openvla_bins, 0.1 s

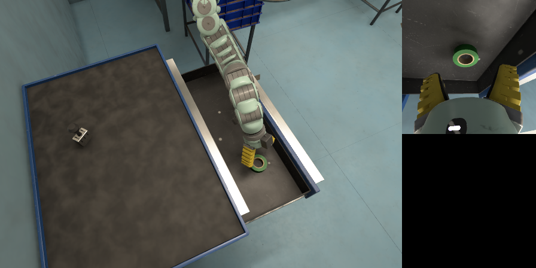R 193 62 803, 32 66 68, 69 -65 31, 79. Camera 820, -2 -45 -89

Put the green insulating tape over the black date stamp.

130 134 133 128 128 128 230
